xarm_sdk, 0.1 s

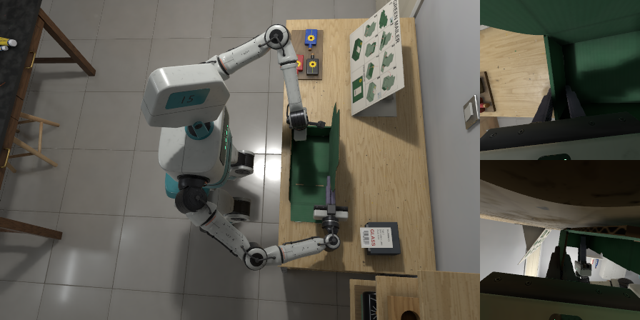R 549 -72 58, 0 99 -13, -100 0 0, 2. L 434 153 32, 10 22 -97, 3 -97 -22, 29. Base. Camera 391 -502 1606, -13 30 -94, 99 8 -11
right.set_servo_cartesian([549.3, -71.7, 57.8, 179.2, 82.5, -91.0])
right.set_gripper_position(16)
left.set_servo_cartesian([434.0, 152.7, 32.2, -167.1, -6.1, 0.1])
left.set_gripper_position(193)
base.move(0.0, 0.0, 0.0)

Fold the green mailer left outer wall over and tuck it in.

right.set_servo_cartesian([549.4, -72.1, 57.4, 182.0, 82.2, -88.1])
right.set_gripper_position(1)
left.set_servo_cartesian([434.4, 155.6, 36.3, -170.7, -5.9, 0.5])
left.set_gripper_position(126)
base.move(0.2, -0.1, 0.0)
